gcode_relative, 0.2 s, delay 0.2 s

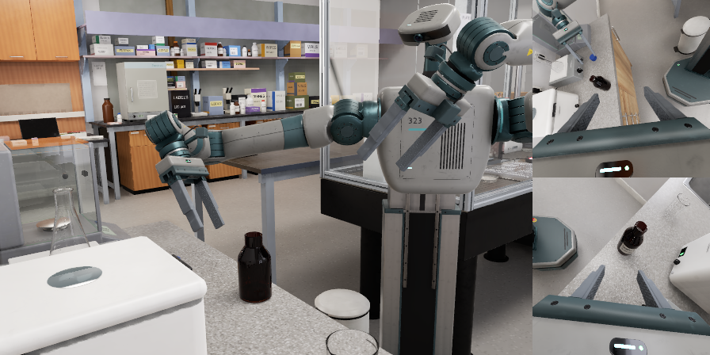R 480 -546 1041, 33 49 -80, 94 -28 22, 75. L 530 -165 1202, -24 -58 -78, -67 68 -30, 105. Camera 1419 -226 1351, -96 -19 -21, -19 98 -3

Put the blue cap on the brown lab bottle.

T1 G91 G1 X-9.8 Y-29.3 Z-5.0 A-9.1 B3.2 C9.1 S75.3
T2 G91 G1 X3.5 Y-25.1 Z-38.2 A-5.6 B5.7 C7.1 S105.0
